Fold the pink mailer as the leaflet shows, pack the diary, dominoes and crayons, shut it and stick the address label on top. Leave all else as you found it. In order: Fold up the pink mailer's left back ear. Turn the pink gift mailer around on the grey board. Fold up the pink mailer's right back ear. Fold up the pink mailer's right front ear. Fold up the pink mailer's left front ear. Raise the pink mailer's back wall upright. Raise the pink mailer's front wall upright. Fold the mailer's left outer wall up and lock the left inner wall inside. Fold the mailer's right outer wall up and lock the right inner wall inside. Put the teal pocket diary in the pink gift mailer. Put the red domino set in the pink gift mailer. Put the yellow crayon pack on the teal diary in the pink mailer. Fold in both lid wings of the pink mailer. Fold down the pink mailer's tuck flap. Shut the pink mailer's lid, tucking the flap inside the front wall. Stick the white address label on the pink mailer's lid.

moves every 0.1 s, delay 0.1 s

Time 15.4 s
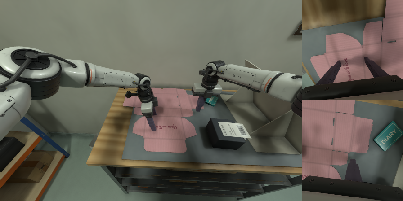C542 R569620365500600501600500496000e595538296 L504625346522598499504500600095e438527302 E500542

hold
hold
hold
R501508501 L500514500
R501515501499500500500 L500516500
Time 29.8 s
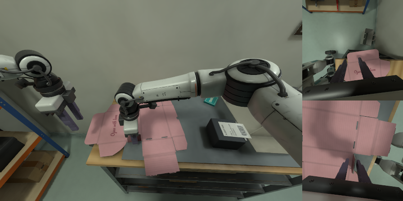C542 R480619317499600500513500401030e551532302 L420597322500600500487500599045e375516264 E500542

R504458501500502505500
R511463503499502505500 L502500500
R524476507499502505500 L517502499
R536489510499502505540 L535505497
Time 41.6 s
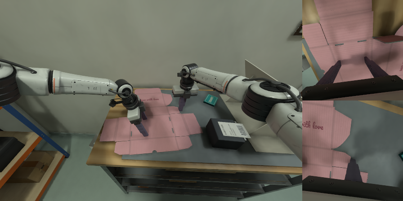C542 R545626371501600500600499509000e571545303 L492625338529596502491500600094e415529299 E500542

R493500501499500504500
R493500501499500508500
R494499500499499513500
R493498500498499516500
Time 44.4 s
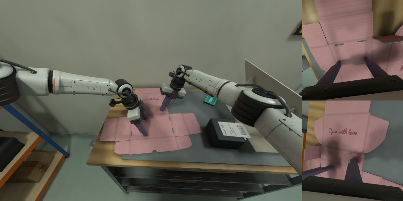C542 R515623368466594497594534509000e567550303 L492624339529596503491500600094e415529299 E500542

R505477502
R507476500500500499500
R508484486500500491500
R509492471501500483500
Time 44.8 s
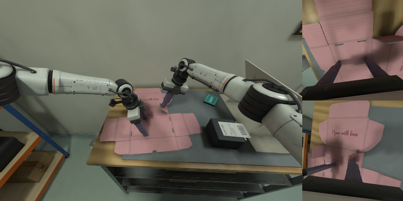C542 R517614368467594497594533509000e571545303 L492624338529596503491500600094e415529299 E500542

R512497463501500480500
R519498462501500481500
R529500465501500485500
R539503473500500492500
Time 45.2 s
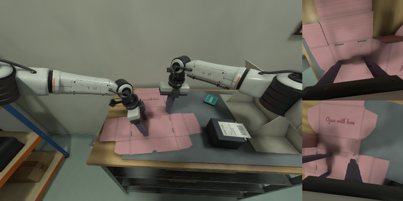C542 R523611353493600500599507509000e581538301 L492624338529596503491500600094e416529299 E500542

R546506478
R548506480e544498478
R543507476e542498476
R533510469e537501476
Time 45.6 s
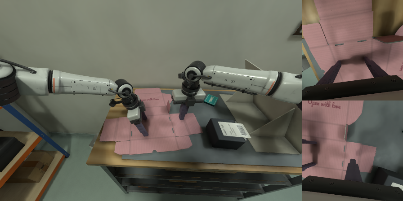C542 R541613342500600502600500509000e598536294 L492625338529596503491500600094e415529299 E500542

R523513461e532503476
R515513455e527502477
R509511460
R504507479
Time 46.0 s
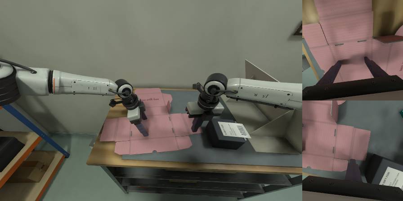C542 R552617325500600501600500509000e613537283 L492625338529596503491500600094e415529299 E500542

R501504495498500500500
hold
hold
hold
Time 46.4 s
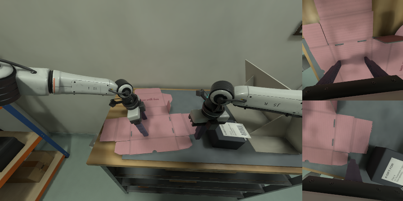C542 R553619319500600500600500509000e616537280 L492625338529596503491500600094e416529299 E500542

R500511501
R500520501
R499520501
R497514502
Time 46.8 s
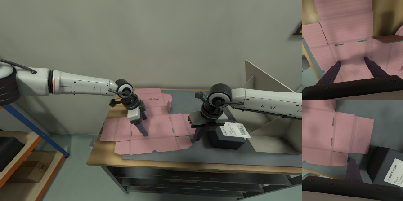C542 R553623319500600500600500509000e615539280 L492625338529596503491500600094e416529299 E500542

R494508501
R492504501
R493502501
R495501501
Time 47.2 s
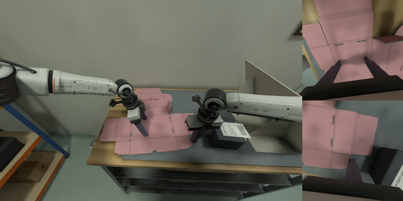C542 R551626319500600500600500509000e614541282 L492625338529596503491500600094e416529299 E500542

R497501501
hold
hold
R497501501499500503500
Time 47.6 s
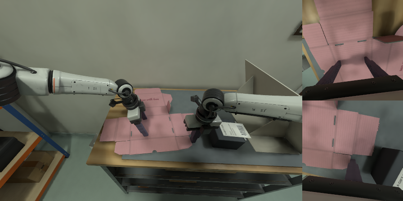C542 R550626319500600500600499509000e613541283 L492625338529596503491500600094e415529299 E500542

R496500501499500507500
R496498501499500512500
R496497501498500516500
R496496501498500518500
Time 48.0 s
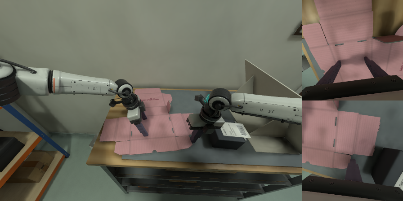C542 R550625319489599499599511509000e616541279 L492625338529596503491500600094e415529299 E500542

R496494501498500518500
R495490501499500513500
R493488501500500508500
R491486500
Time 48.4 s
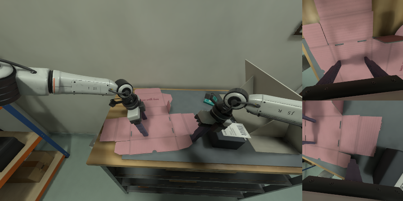C542 R549622319468595497594532509000e623543271 L492625338529596503491500600094e415529299 E500542

R489485500
R486487500
R483489500
R481492500e492495511
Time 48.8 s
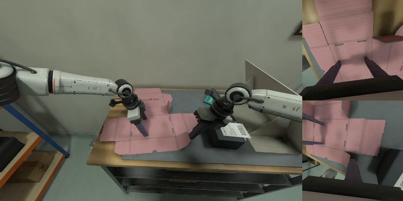C542 R544616318467594497594534509000e623542271 L492625338529596503491500600094e415529299 E500542

R478494500e491496512
R475498499e489498514
R474501499
R474504500
